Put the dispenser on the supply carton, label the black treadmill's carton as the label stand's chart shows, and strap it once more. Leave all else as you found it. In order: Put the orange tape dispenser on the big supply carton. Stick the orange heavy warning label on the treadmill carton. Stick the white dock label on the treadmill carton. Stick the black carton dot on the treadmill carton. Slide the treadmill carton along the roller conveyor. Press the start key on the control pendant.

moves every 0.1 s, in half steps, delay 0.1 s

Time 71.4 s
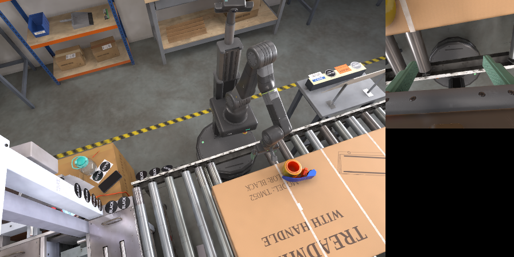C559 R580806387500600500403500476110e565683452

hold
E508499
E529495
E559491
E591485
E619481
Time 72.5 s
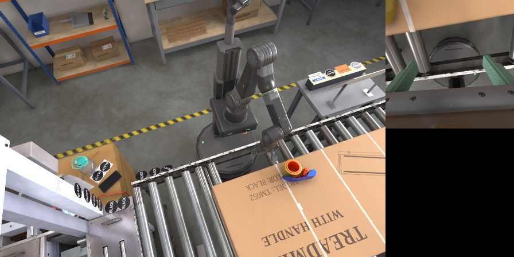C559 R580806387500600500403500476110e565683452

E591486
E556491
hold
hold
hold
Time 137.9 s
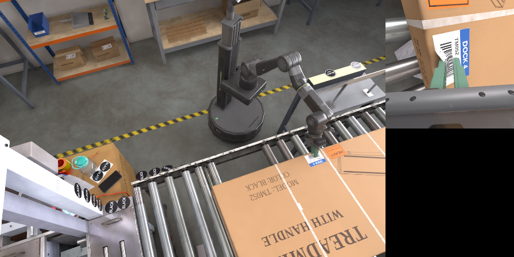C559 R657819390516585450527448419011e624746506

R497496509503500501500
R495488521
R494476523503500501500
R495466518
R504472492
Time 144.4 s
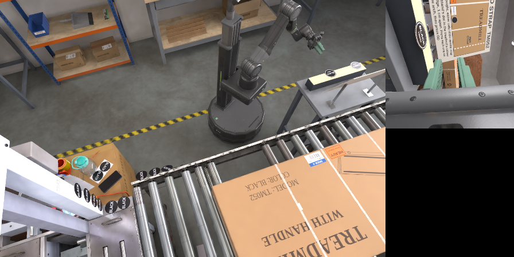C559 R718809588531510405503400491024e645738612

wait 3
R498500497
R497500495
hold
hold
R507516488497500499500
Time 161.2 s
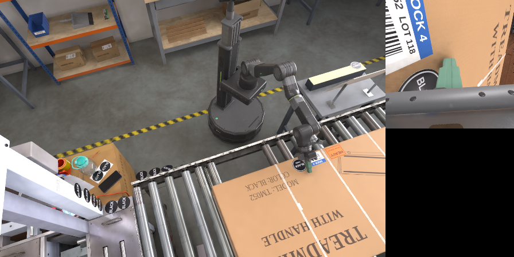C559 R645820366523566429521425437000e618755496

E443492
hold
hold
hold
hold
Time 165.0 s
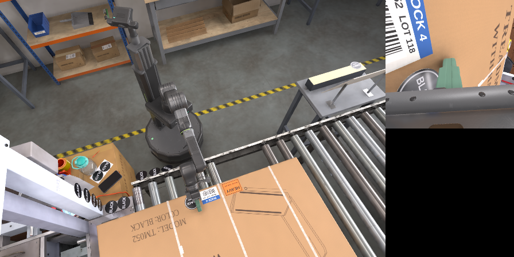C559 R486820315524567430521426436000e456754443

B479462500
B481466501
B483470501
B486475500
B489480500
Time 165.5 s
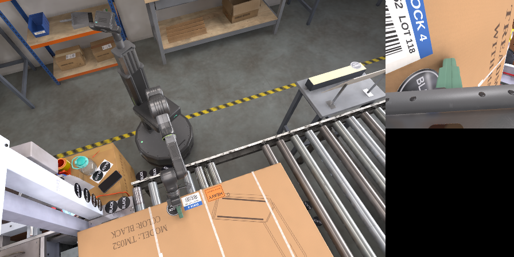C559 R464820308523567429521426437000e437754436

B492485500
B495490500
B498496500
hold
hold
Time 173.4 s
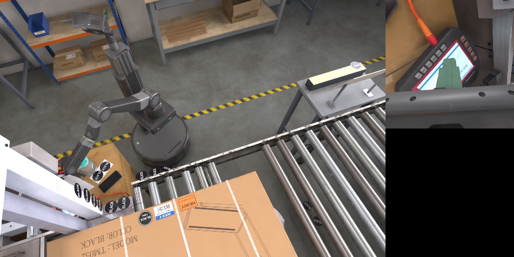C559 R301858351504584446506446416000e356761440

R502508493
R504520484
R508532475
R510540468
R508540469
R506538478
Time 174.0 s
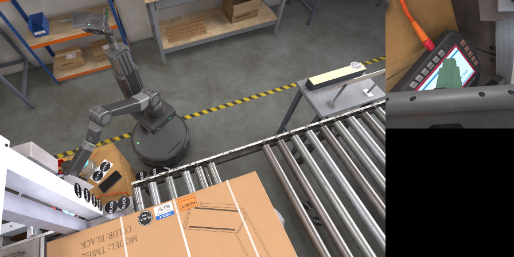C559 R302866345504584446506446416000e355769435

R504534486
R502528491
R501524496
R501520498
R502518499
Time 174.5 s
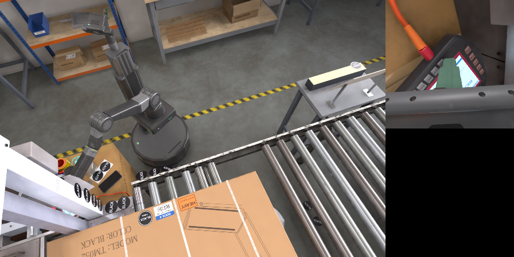C559 R303875342504584446506446416000e354775431

R502514501
hold
hold
hold
hold
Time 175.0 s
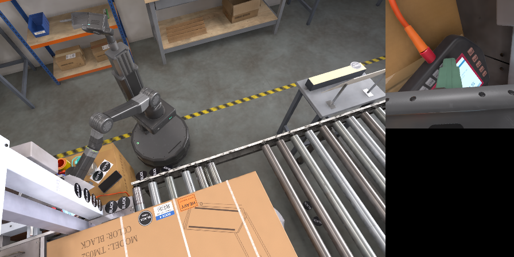C559 R303876342503584446506446416000e354775431

hold
hold
hold
hold
R501480502
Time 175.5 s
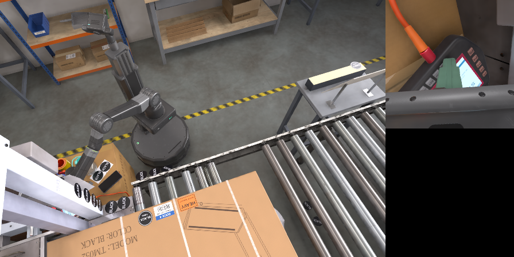C559 R303876342503584446506446416000e354775431

R500454506
R493432527
R485424550500500500540
R474426561500500500540
R464434564500500500540
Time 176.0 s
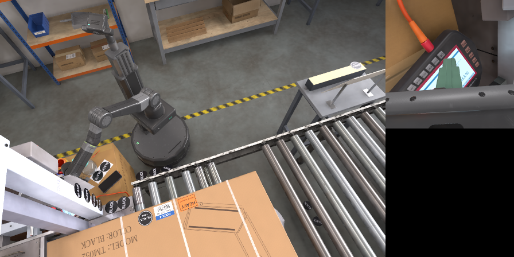C559 R300862349503584446506446416000e354763440

R456442566500500500540
R451448570500500500540
R449450570500500500540
R449450570500500500540
R448450568500500500529
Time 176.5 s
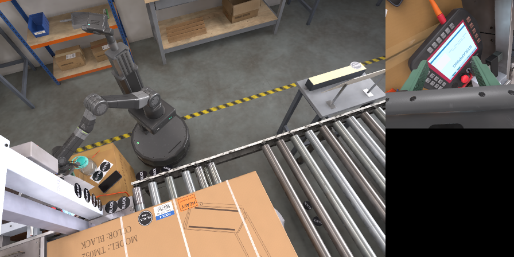C559 R287847367503584446506446416091e350753453

R448452568
R449450570
R449450570
R448450568
R450454566
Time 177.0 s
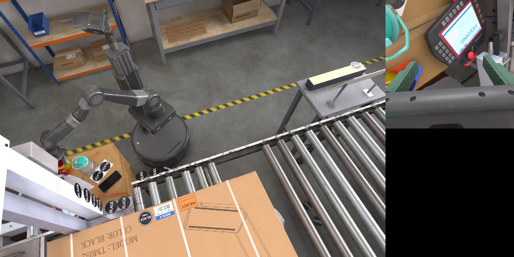C559 R272833387503584446506445416110e345749464

R459460555
R473470539
R486484518
hold
hold
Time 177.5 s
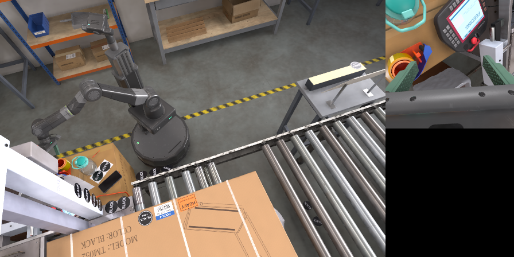C559 R264826397504584446506446416110e342748469

hold
R502498501
hold
hold
hold
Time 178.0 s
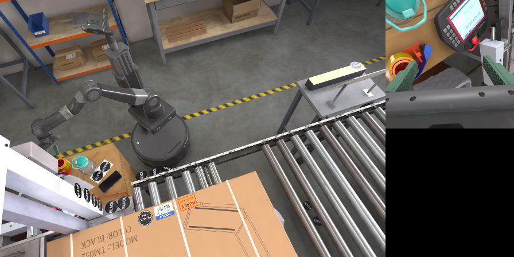C559 R264826397503584446506446416110e342748469

hold
hold
hold
hold
hold
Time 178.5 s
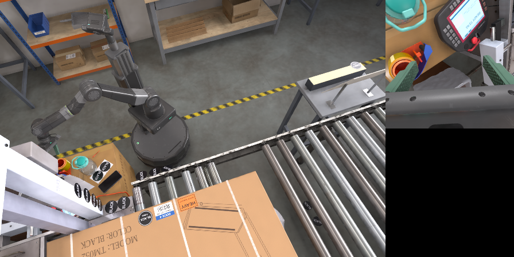C559 R264826397503584446506446416110e342748469

hold
hold
hold
hold
hold
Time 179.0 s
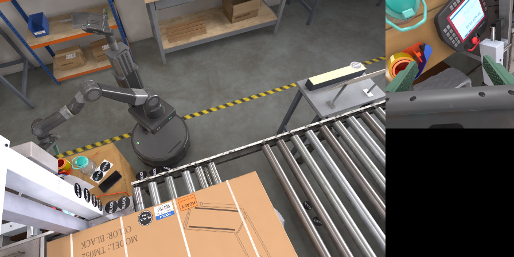C559 R264826397503584446506446416110e342748469

done
